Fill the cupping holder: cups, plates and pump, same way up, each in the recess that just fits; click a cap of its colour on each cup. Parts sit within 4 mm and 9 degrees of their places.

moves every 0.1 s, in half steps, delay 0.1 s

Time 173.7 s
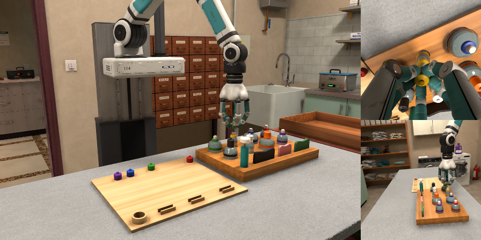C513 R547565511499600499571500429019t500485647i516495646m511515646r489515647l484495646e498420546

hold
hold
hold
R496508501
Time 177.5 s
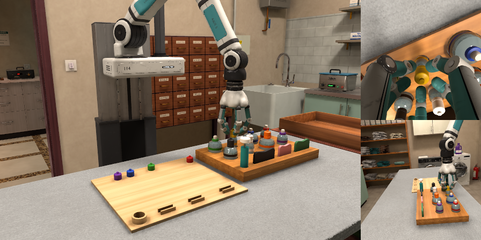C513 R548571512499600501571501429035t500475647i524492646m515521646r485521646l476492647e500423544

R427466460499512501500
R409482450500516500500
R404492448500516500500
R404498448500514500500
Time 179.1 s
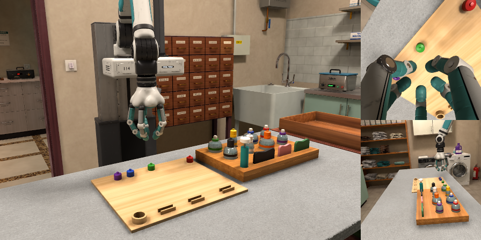C513 R472563468500600500535500406033t500476646i524492646m515520646r486520646l477492646e458416524

R448572473499510501500
R473574487499508501500
R492562497500506500500
R500534503
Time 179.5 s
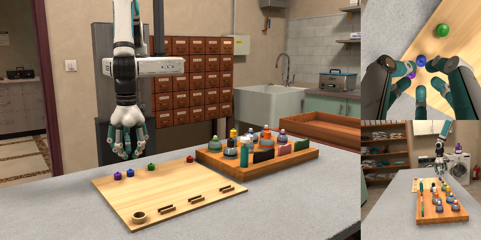C513 R460577461500600500527500404033t500476646i524492646m515520646r486520646l477492646e453426513

R500510503
hold
hold
hold
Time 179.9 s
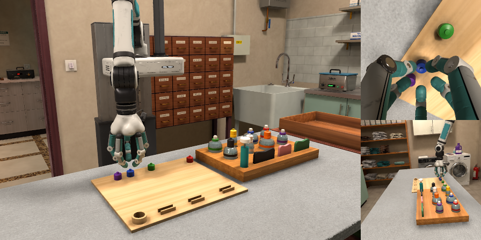C513 R460581462500600500526500403033t500476646i524492646m515520646r486520646l477492646e453430511

hold
R501498501
hold
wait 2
R499518501
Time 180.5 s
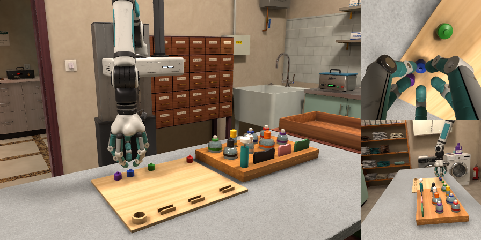C513 R461581461500600500526500403033t500476646i524492646m515520646r486520646l477492646e454430511

R499536501
R500538503
R500528503
R499514501497500500500
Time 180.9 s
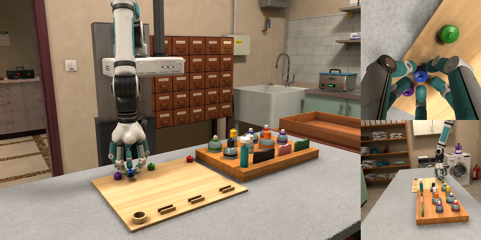C513 R461588462500600501526501403033t500476646i524492646m515520646r486520646l477492646e454434508

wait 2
R499498501
Ri499500500m499499500r500499500
Rt500504500i496501500m497497500r502496500l504501500
hold
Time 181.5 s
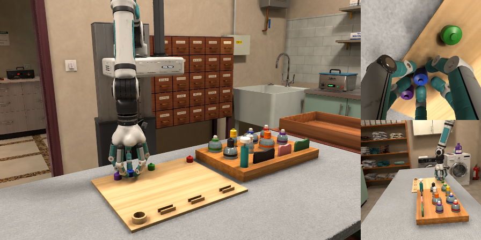C513 R461590462500600500526500403033t500476646i524492646m514520646r486520646l477492646e454436507

Ri496501500m497496500r503496500
Rt500504500i496502500m498496500r503496500l504501500
Rt500504500i496502500m498496500r503496500l504501500
Ri495502500m497496500r503496500l504501500
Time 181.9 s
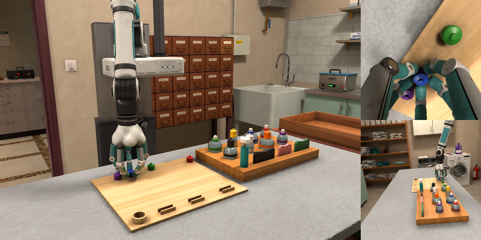C513 R461590462500600499526500403023t500480646i519494647m511516646r489516647l481494646e454436507

Rt500499500i499500500m499500500r500500499l504502500
Rt500502499i496501498m497497498r503496498l503501499
Rt500506497i492503495m495493495r506493495l507503496
Rt500510496i487504493m493489493r508489493l511504493
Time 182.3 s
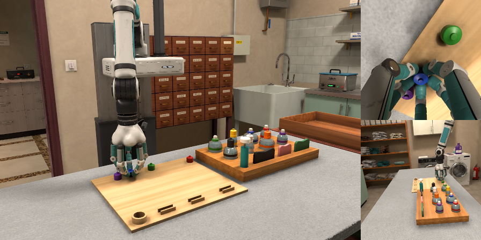C513 R461589462500600499526500403021t500481647i518494647m511515647r489515647l483494647e454435507

Ri488504493
R499496501t500508496
R499478501l510503494
R499454501
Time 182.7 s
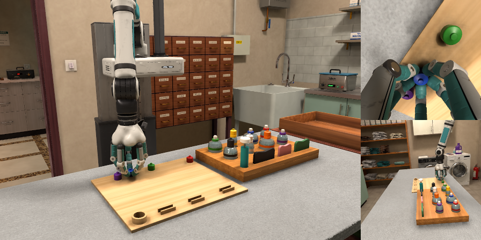C513 R460589462500600500526500403019t500482646i517495646m510514646r490514646l484495646e454435507

R500424503l510502494
R506404506
R530408519
R555428533
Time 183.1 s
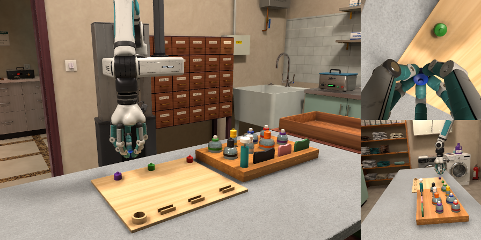C513 R462572462500600499526499403018t500482646i517495646m510514646r490514646l484494646e453424515

R576456546
R586480553
R590494555501498499500
R591498556
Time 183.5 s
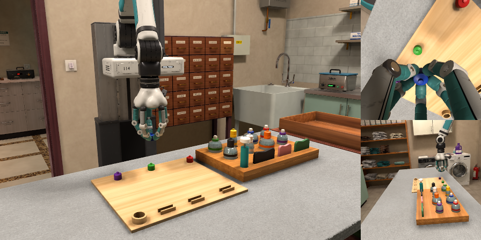C513 R477564471499600499526499403018t500482646i517495646m510514646r490514646l484494646e461415525

R591498556
R590498555
R590498555500498500500
R590498555
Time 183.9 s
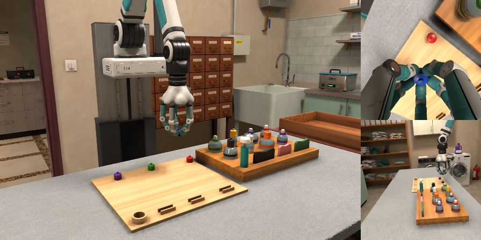C513 R497564483499600499527500404018t500482646i517495646m510514646r490514646l484494646e472414531

R590498555
R590500555
R590500555
R590498555
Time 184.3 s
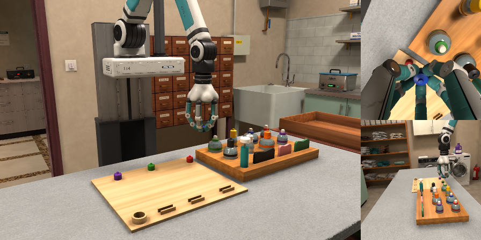C513 R521564497499600499528500404018t500482646i517495646m510514646r490514646l484494646e483415537

R590498555501498499500
R590498555
R589498556
R589498556
